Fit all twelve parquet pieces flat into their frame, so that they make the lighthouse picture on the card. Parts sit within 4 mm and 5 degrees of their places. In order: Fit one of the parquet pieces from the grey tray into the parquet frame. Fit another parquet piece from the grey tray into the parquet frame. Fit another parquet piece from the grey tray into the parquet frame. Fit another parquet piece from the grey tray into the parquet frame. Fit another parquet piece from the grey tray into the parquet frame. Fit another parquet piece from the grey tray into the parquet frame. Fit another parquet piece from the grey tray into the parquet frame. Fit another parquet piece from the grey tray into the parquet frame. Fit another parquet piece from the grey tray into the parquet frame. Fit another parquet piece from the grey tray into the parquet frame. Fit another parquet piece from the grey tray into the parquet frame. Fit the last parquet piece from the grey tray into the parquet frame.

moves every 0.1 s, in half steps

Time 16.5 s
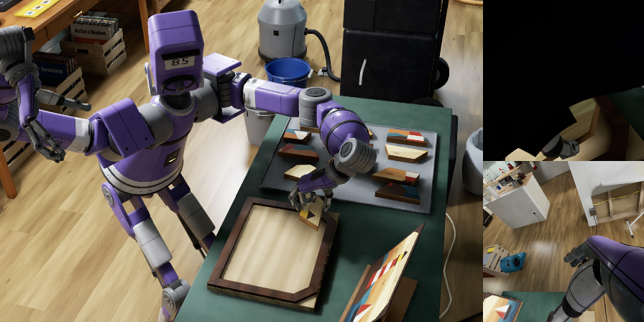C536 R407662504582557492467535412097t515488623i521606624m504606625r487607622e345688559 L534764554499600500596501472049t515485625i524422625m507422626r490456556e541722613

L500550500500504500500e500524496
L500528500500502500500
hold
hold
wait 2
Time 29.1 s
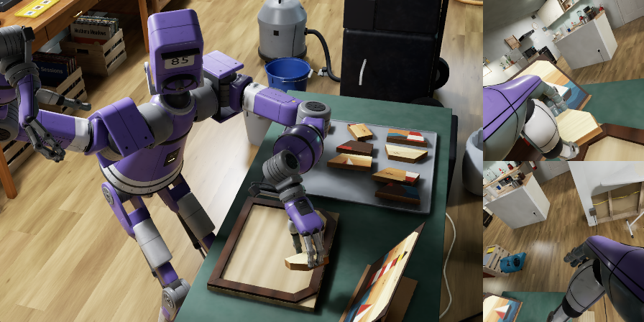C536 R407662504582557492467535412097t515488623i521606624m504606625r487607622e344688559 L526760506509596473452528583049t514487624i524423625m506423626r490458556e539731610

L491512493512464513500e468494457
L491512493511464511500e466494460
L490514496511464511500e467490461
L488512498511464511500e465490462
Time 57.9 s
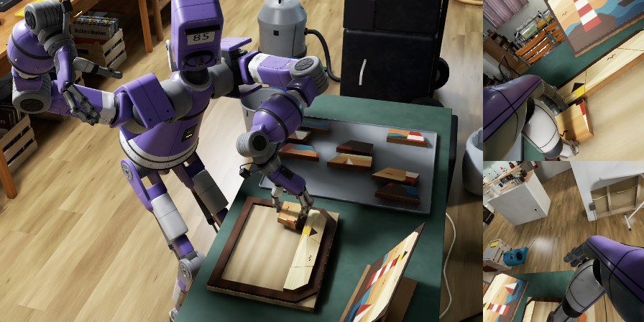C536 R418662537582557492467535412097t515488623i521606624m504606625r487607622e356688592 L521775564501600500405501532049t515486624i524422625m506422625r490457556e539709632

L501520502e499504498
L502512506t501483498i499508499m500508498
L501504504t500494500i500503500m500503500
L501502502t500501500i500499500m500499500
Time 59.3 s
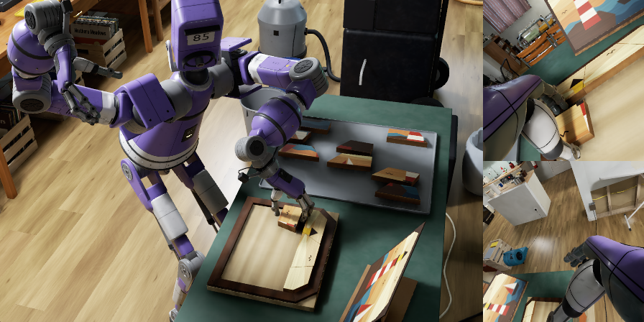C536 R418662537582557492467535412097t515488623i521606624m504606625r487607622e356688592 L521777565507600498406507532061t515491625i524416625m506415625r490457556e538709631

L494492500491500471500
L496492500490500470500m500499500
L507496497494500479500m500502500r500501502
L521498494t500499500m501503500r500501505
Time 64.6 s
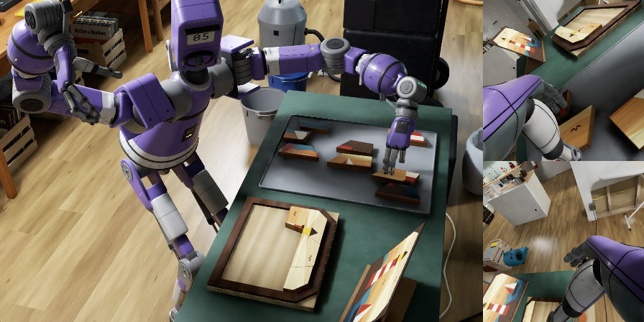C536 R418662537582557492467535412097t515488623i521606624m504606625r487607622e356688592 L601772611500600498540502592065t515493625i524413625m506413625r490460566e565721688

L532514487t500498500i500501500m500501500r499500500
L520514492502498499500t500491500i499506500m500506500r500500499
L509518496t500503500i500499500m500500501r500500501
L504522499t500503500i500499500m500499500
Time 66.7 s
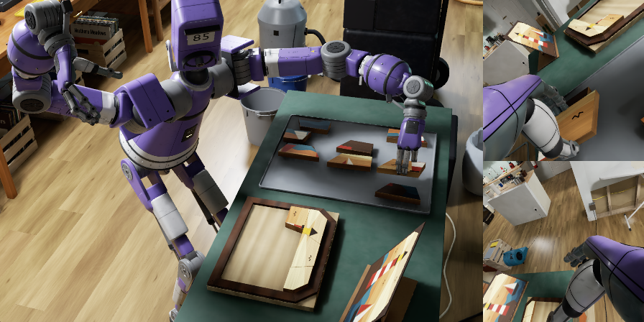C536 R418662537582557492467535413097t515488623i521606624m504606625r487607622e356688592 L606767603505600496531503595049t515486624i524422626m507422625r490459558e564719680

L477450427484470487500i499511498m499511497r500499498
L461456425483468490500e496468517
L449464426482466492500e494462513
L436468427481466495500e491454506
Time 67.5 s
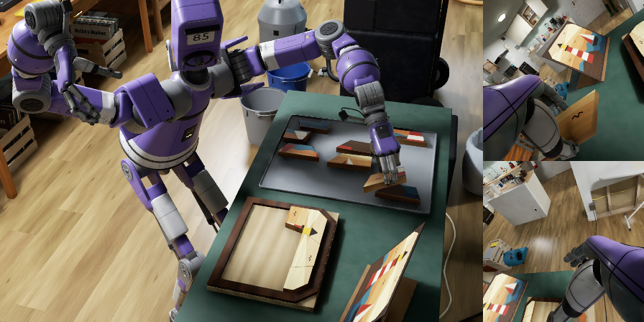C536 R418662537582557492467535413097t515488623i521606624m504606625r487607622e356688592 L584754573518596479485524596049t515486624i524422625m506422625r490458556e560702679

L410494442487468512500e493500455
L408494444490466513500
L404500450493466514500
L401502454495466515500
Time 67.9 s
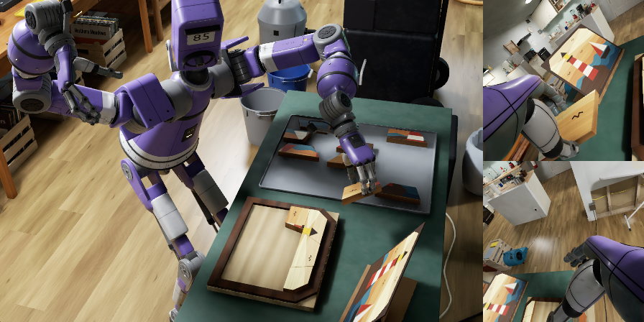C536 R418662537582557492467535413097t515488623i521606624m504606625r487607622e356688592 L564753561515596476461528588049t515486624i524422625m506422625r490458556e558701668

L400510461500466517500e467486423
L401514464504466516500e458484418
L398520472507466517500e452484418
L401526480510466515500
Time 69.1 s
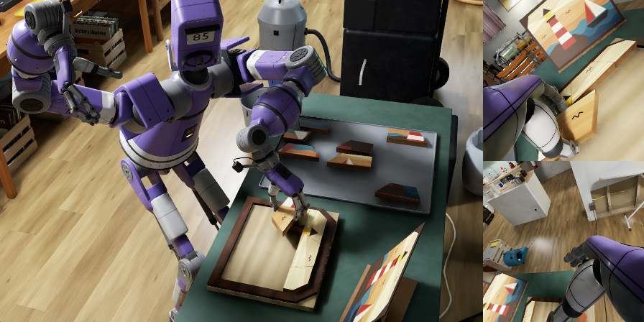C536 R418662537582557492467535413097t515488623i521606624m504606625r487607622e355688592 L518769559502600499415502553049t515486624i524422625m506422625r490458556e536701633

hold
hold
hold
B500497502
B500493505
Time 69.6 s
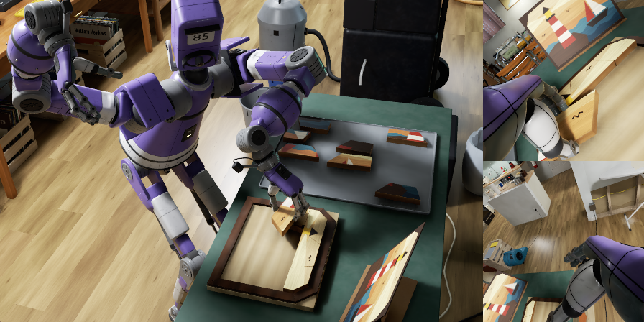C536 R418662537582557492467535412097t515488623i521606624m504606625r487607622e355688592 L518770559502600500415502553049t515486624i524422625m506422625r490458556e536701633

B501487509
B501481513
B502476517
B502472521
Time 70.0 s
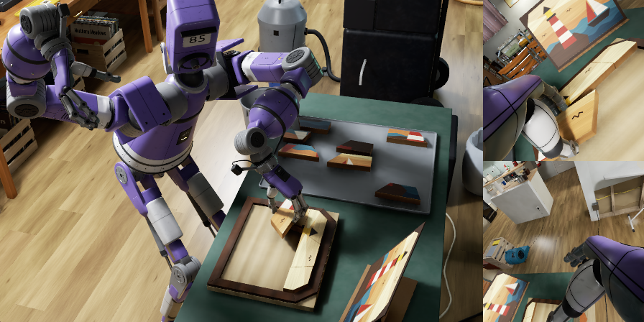C536 R418662531582557495470535411097t515488623i521606624m504606625r487607622e353688584 L517770556502600500413502550049t515486624i524422625m506422625r490458556e532701631

B502469523
B502465525
B503463526
B503463527
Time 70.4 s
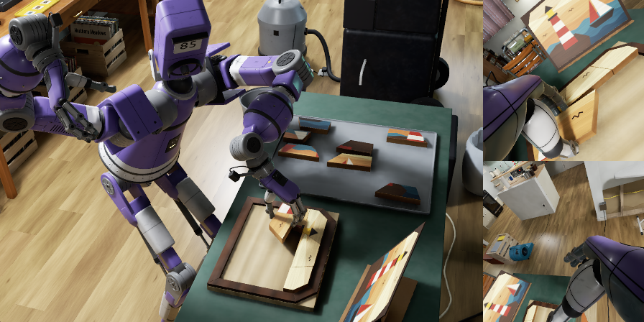C536 R418662519582557500476535409097t515488623i521606624m504606625r487607622e350688568 L515770552502600500410502543049t515486624i524422625m506422625r490458556e526701627

B503463528
B503463527
B503465525
B502468523
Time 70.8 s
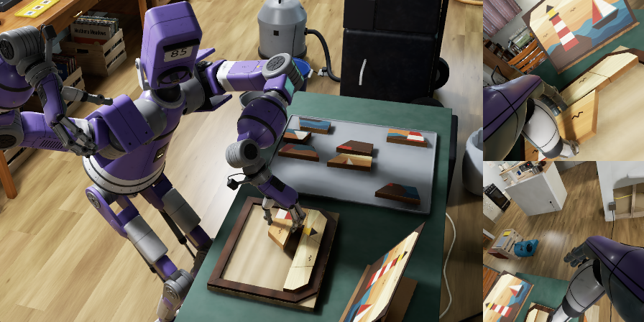C536 R420662506582557507483535408097t515488623i521606624m504606625r487607622e348688549 L514770546502600500407502536049t515486624i524422625m506422625r490458556e519701622

B502471521
B502475518
B501480514
B501485511
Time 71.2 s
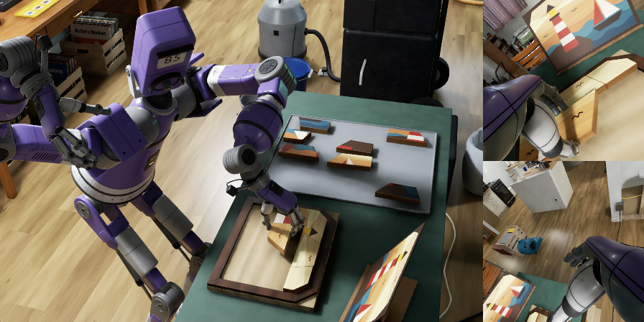C536 R422662497581557511488535407097t515488623i521606624m504606625r487607622e348688537 L513770542502600500405502531049t515486624i524422625m506422625r490458556e514701619

B500491507
hold
hold
hold
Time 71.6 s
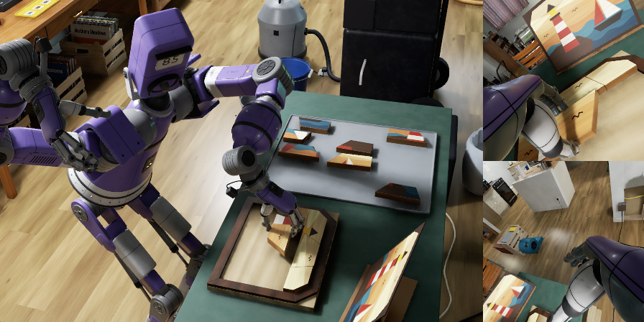C536 R422662496581557512490535407097t515488623i521606624m504606625r487607622e348688534 L513770542502600500405502530049t515486624i524422625m506422625r490458556e513701618

L502500506498502501500
L505504507498504501500
L505514507
L502526506
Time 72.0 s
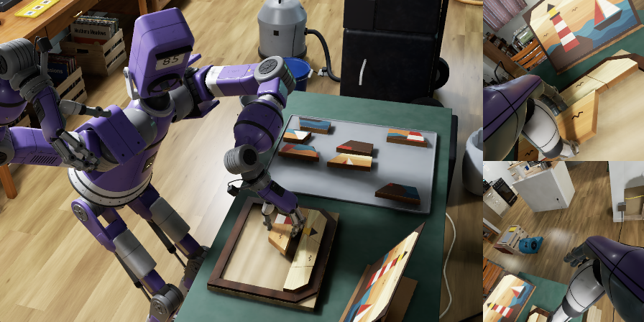C536 R422662496581557512489535407097t515488623i521606624m504606625r487607622e348688534 L514771543502600499405502532049t515486624i524422625m506422625r490458556e514702620

L501530502
L500528500
L500522500
L500514500t501483497i499508499m500508498r500499500
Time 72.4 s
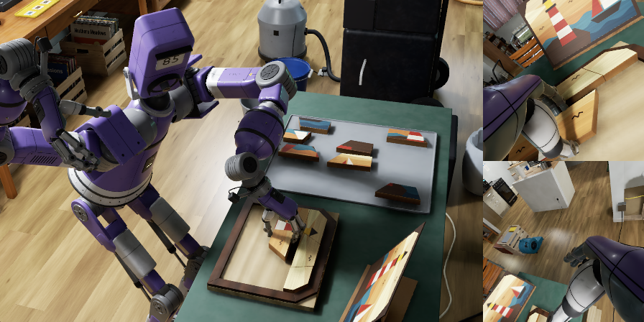C536 R422662496581557512489535407097t515488623i521606624m504606625r487607622e348688534 L514777543502600499405502532049t515486624i524422625m506422625r490458556e515705619

Lt500494500i500503500m500503500
Lt500501500i500499500m500499500r500501500
L500500500t500501500i500499500m500499500r500501500
Lt500501500i500498500m500498500
Lt500502500i500498500m500498500
Lt500504500i500496500m500496500
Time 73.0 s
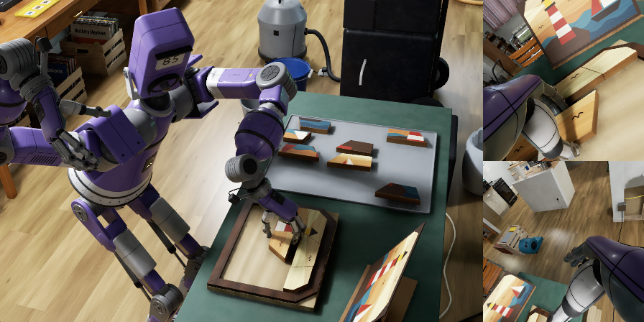C536 R422662496581557512489535407097t515488623i521606624m504606625r487607622e348688534 L514777543502600499405502532054t515489625i524419626m506419625r490458556e515705619

Lt500503500i500497500
L500500500499500498500t500501500r500501504
L498496501496500489500
L496494501494500479500
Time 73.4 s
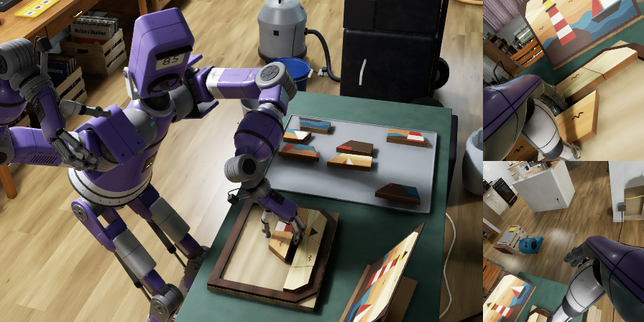C536 R422662496581557512489535407097t515488623i521606624m504606625r487607622e348688534 L514777543505600498405505531060t515491625i524416626m506416625r490459559e514705618

L494492502492500471500r500500503e482484481
L498492501492500469500r500501504e478482479
L509496496494500479500t500499500r500501505
L520498492
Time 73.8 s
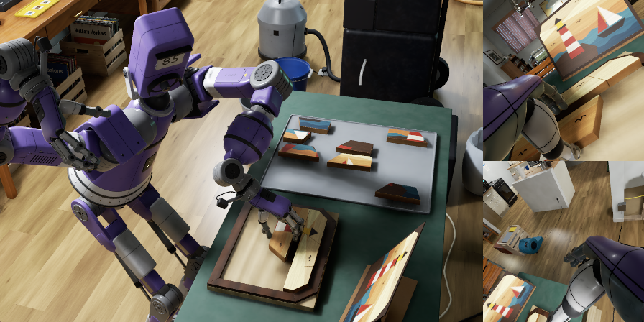C536 R422662496581557512489535407097t515488623i521606624m504606625r487607622e348688534 L514776543523597493408525531060t515491625i524416626m506416625r490460563e511702615

L525500492
L521500494
L512500497
L506500498
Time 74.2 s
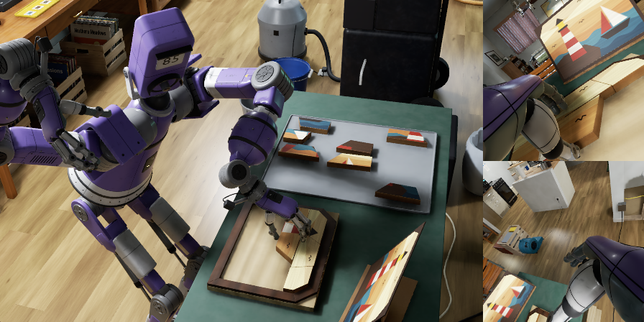C536 R422662496581557512489535407097t515488623i521606624m504606625r487607622e348688534 L519776541524597493408525531059t515491625i524416626m506416625r490460565e512703616

L502500499
L502500499
hold
hold
L498492501499500498500
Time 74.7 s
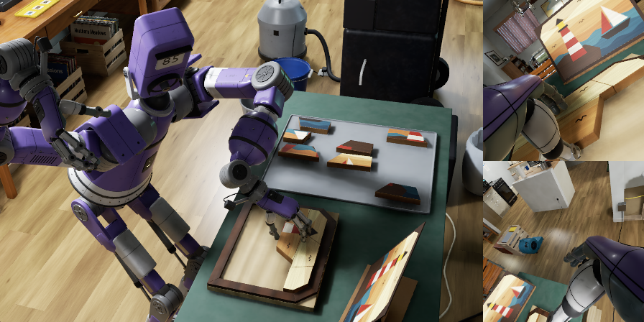C536 R422662496581557512489535407097t515488623i521606624m504606625r487607622e348688534 L519776541524597493408525531060t515491625i524416626m506416625r490460565e512703616

L494484500t500502500i500496500m500497500
L492470501t500503500r500500501
L493460503497500499500m500497500e495474509
L499452509490490497500e494468513
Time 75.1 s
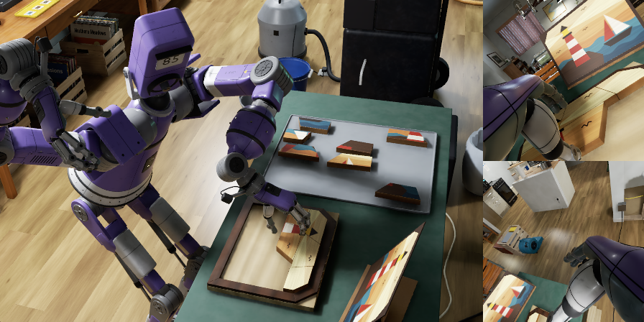C536 R422662496581557512489535407097t515488623i521606624m504606625r487607622e348688534 L518769542525596491408527530066t515494625i524413626m506413625r490460566e511700617

L506450515483480494500
L513456527477474492500
L519462537475472493500
L528466547475472493500
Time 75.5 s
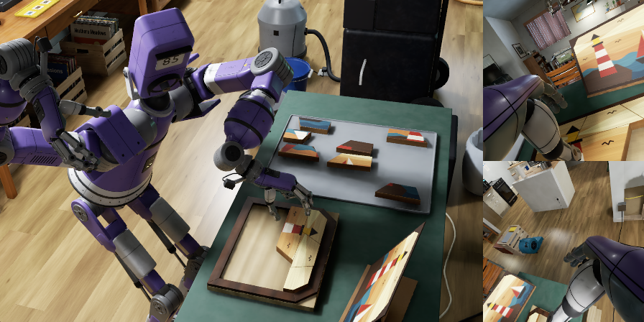C536 R422662496581557512490535407097t515488623i521606624m504606625r487607622e348688534 L521759548532593480406534507066t515494625i524413626m506413625r490460566e512696621

L532470554475472493500e514488535
L536476563478470494500e516490539
L540480568479468496500e518490545
L544482573480468497500e520496550
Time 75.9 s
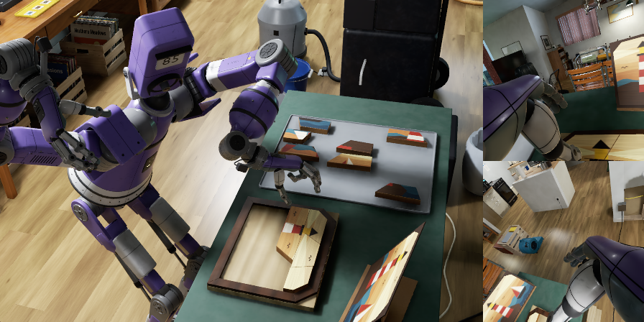C536 R422662496581557512490535407097t515488623i521606624m504606625r487607622e348688534 L529754561541587473409537481066t515494625i524413626m506413625r490460566e515693629

L550484581481466497500e521496558
L555490588484464498500e523504562
L557494589487464501500e520502565
L559498593489464504500e520508572
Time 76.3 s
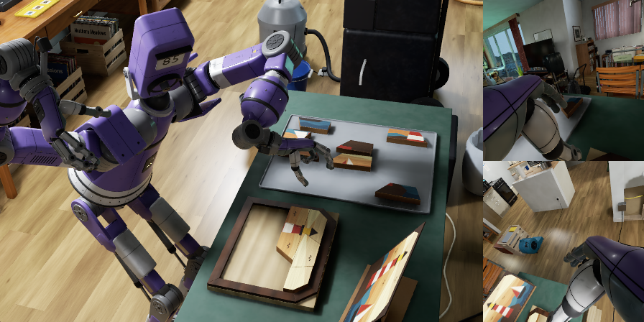C536 R422662496581557512490535407097t515488623i521606624m504606625r487607622e348688534 L541752579548584474417534455066t515494625i524413626m506413625r490460566e520693643

L558500591491466506500e515508569
L562504594495464509500e514512572
L560508590496464512500e510512567
L559512586498464516500e508516562
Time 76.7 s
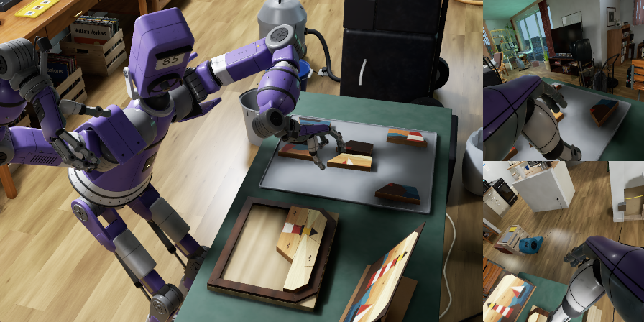C536 R422662496581557512490535407097t515488623i521606624m504606625r487607622e348688534 L553753599547587483429525434066t515494625i524413626m506413625r490460566e523696658

L557514583500466517500e505514561
L553518578502468521500e503516550
L549520573501470523500e502518542
L547522567501470523500e503520533
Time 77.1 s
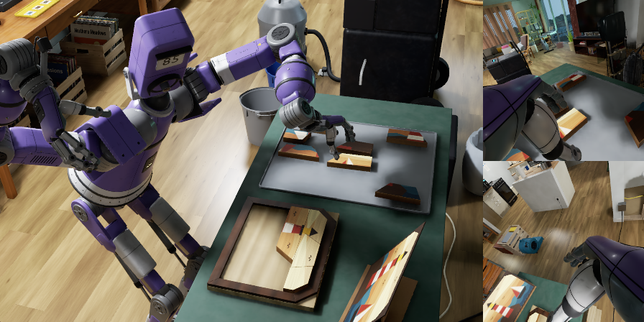C536 R422662496581557512490535407097t515488623i521606624m504606625r487607622e348688534 L564757615536593493443515419066t515494625i524413626m506413625r490460566e524699669

L544524560501472523500e503516523
L539528553500472526500
L536532546500472528500
L530536537502474527500
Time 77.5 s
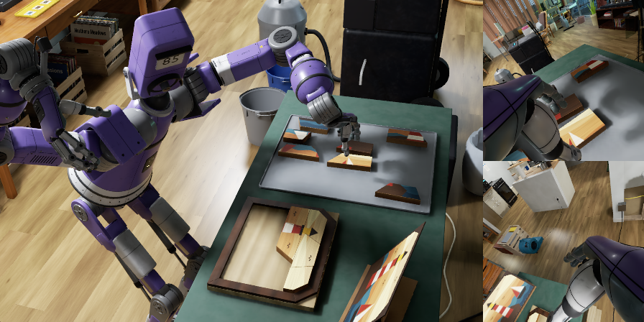C536 R422662496581557512489535407097t515488623i521606624m504606625r487607622e348688534 L571764626518598499459506409066t515494625i524413626m506413625r490460566e525703672

L525540531502474527500
L517540521502478525500
L512538513502482521500
L507524506500488511500
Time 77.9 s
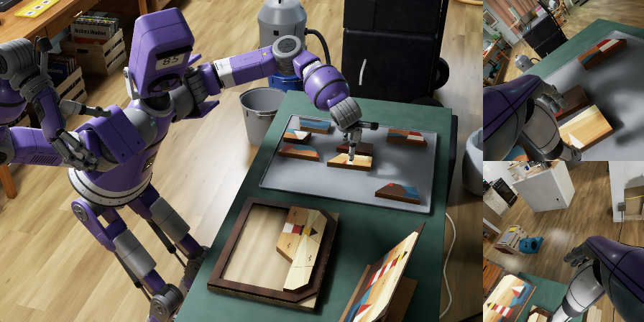C536 R422662496581557512489535407097t515488623i521606624m504606625r487607622e348688534 L574772630501600501473501404066t515494625i524413626m506413625r490460566e527709668

hold
hold
hold
L499510498503500501500t500499500i500502500m500501500
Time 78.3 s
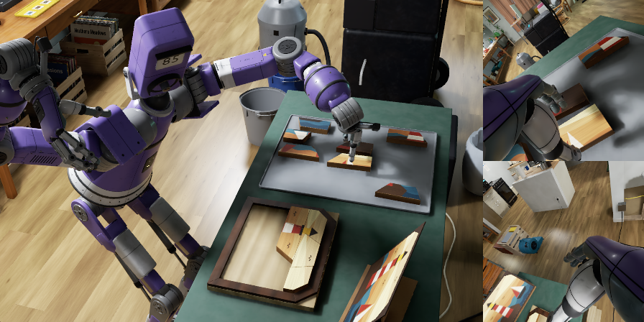C536 R422662496581557512489535407097t515488623i521606624m504606625r487607622e348688534 L574772630501600501473501404066t515494625i524413626m506413625r490460566e527709667

L499522498t500494500m500503500
L499528498t500499500i500501500m500501500
L500526500
L500524500
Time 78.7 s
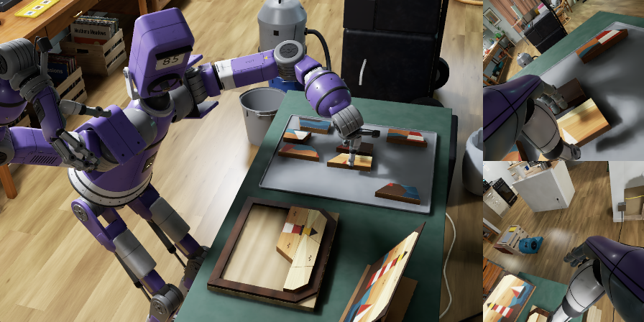C536 R422662496581557512489535407097t515488623i521606624m504606625r487607622e348688534 L574778630500600502474502404063t515492625i524414625m506414625r490460566e528712666

L500522500t500498500i500502500m500503500e500502496
L500516500t500496500i500505500m500505500
L500510500t500496500m500505500
Lt500496500i500505500m500505500
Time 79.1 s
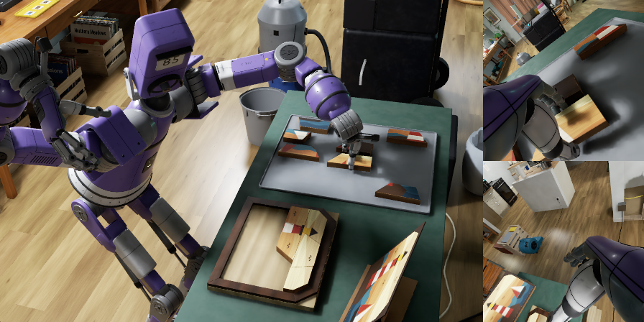C536 R422662496581557512489535407097t515488623i521606624m504606625r487607622e348688534 L574781630500600502473502404055t515489625i524419626m506419626r490460566e528712665

Lt500496500i500505500m500505500
Lt500496500i500505500m500505500
Lt500497500i500501500m500502500
Lt501488499i500504500m500505499r500499498
L500492500t501480497i499508499m500508498r500500497
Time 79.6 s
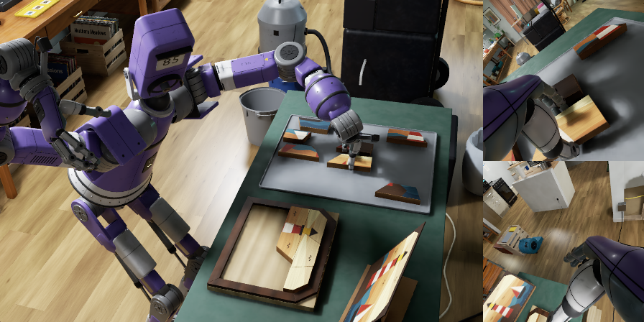C536 R422662496581557512489535407097t515488623i521606624m504606625r487607622e348688534 L574781630500600502473502404051t515487625i524421626m506421626r490460565e528713665

L500482500t501478496i499510498m500510497r500500497
L500466500t501477496i499513498m500513497r500500497
L499456498499502498500r500500497
L493450494497510488500r500500497
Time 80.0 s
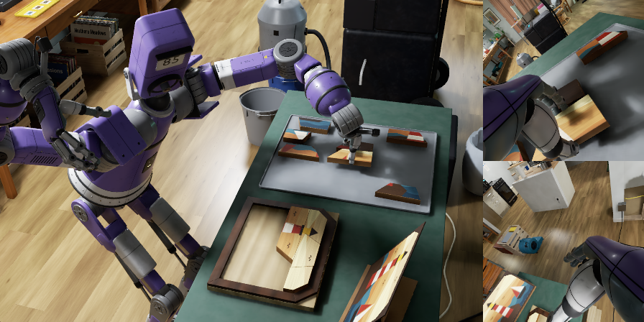C536 R422662496581557512489535407097t515488623i521606624m504606625r487607622e348688534 L574775630501600502473502404049t515486625i524422625m506422626r490460561e527710666

L488452487497518475500r500499497
L480456478494522468500
L475462469494522468500r500499497
L469466461494522470500e492478512
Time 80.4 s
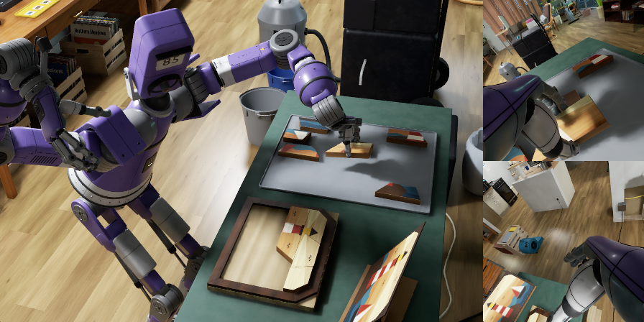C536 R422662496581557512490535407097t515488623i521606624m504606625r487607622e348688534 L571765626521598496460505408049t515486625i524422625m506422626r490459558e525705672

L466470453494524468500e493476503
L461474447492524471500r500499499e495480493
L456476438492526471500e498484484
L453478431491526473500e499484470
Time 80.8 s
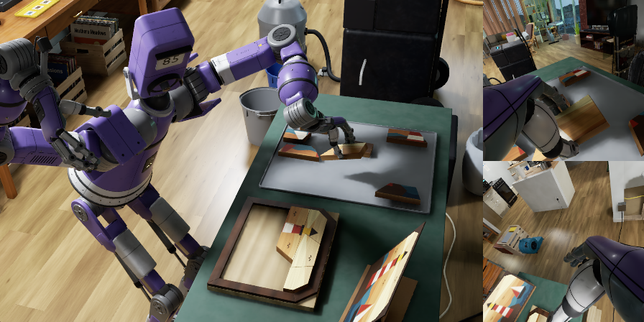C536 R422662496581557512489535407097t515488623i521606624m504606625r487607622e348688534 L563759614541590486446511417049t515486625i524422625m506422626r490458556e524701671

L450480423492528475500e501486459
L446482414491530478500e500488446
L442484409492532480500e498486441
L439488408493532483500e495488435
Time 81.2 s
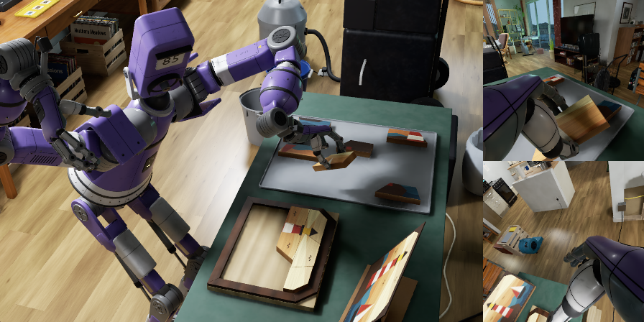C536 R422662496581557512489535407097t515488623i521606624m504606625r487607622e348688534 L553755596551581471432517429049t515486625i524422625m506422626r490457556e524698660

L441488407495530487500e495492433
L442492405496530491500e491494430
L442494405498530494500e488492432
L441496403501532497500e484494433
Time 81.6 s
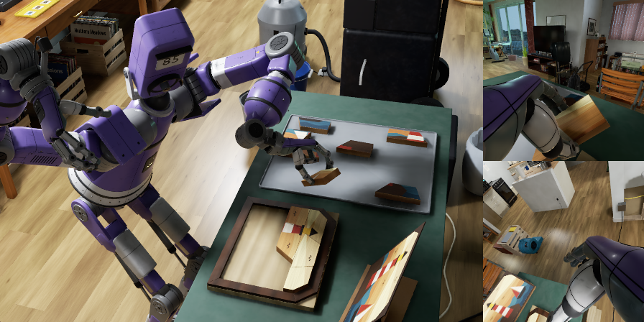C536 R422662496581557512489535407097t515488623i521606624m504606625r487607622e348688534 L540753575549576458419521445049t515486625i524422625m506422626r490457556e522696645

L441498403504532500500e479492433
L441502403510532503500e478496434
L441502401513532506500e483514436
L443506402517530506500e485528437
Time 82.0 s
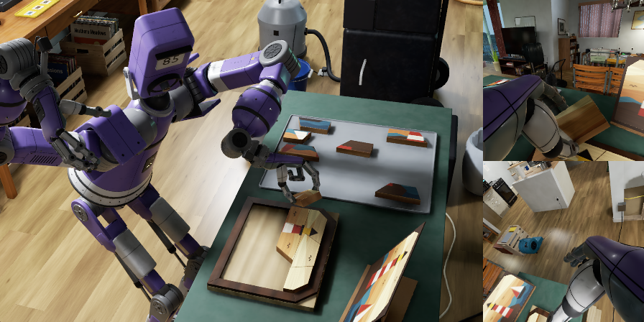C536 R422662496581557512489535407097t515488623i521606624m504606625r487607622e348688534 L527753555537580453409523466049t515486625i524422625m506422626r490457556e518697631

L447508405520530507500e476518436
L448510409523530508500e467508435
L454514417525530509500e468510442
L458516422527528508500e467514444
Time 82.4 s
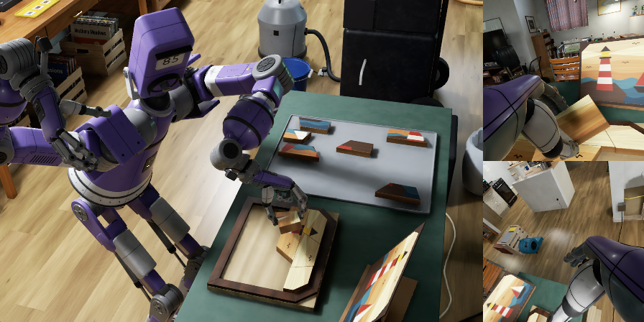C536 R422662496581557512489535407097t515488623i521606624m504606625r487607622e348688534 L516756536523589461403521490049t515486625i524422625m506422626r490457556e512700617

L464518433527526508500e471524449
L467522440530526510500e475542450
L471524445530524510500e479558453
L477528453530524510500e478560457
